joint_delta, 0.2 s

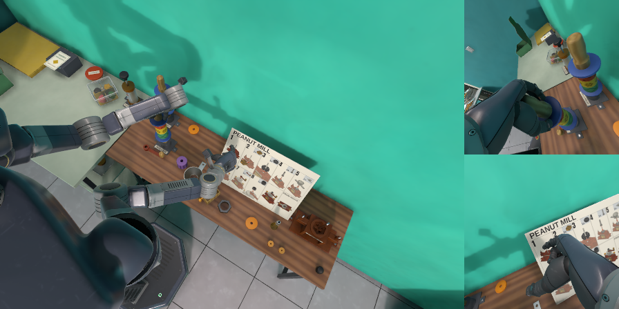R joints -64 43 112 88 22 -46 -20, 561 -160 241, 48 60 -65, 78 -63 -1, 62, tips 15 -5 124, 15 99 126, 6 44 74, -10 40 66, -21 39 60. L joints -9 49 -29 47 -9 -114 122, 549 140 266, 0 0 -100, 16 -99 0, 43, tips 15 -17 124, 24 -75 125, 6 -76 125, -10 -40 66, -21 -39 60. Torso joints 833. Base. Camera 115 -370 1245, 41 14 -90, 50 -86 9

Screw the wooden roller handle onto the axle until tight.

R500500500501500499500501t500500500i500500500m500500500r500500500l500500500 L500501502496501499503499t500500500i500499500m500500500r500500499l499500500 B500500500
